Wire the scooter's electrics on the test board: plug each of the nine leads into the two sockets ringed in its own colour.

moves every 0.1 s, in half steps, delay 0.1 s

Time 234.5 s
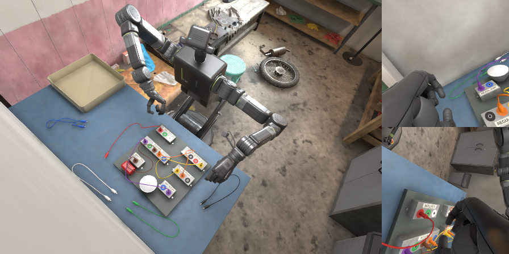C557 R483735412491568428595528515011t518529607i517566608m506543574r490540566l479539559e443663508 L550728328460590484558538572011t518471606i518435608m506456574r490460566l479461560e643719397

R434492523514472521500e466536503
R436492524514470519500e467538501
R436492524514470521500e477528498
R434492525514472521500
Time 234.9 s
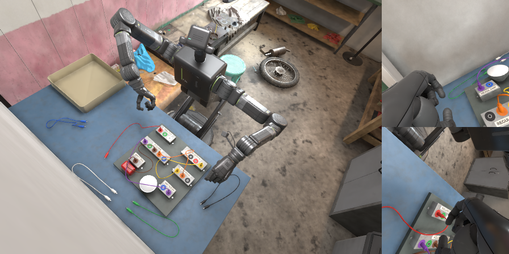C557 R469734416495574433584539537011t518529607i517566608m506543574r490540566l479539559e436670510 L550728328460590484558538572011t518471606i518435608m506456574r490460566l479461560e643719397

R436492524514472521500
R438492523514472519500
R436492524512470522500
R436492524512470522500
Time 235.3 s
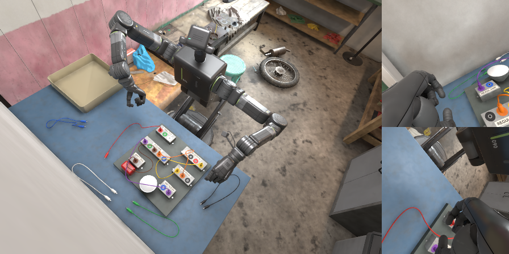C557 R456733421497580440568546557011t518529607i517566608m506543574r490540566l479539559e434673509 L550728328460590484558538572011t518471606i518435608m506456574r490460566l479461560e643719397

R438492523514472521500
R436492524514472521500e494512487
R436492522514472521500e495512489
R436492522512472520500e501502489
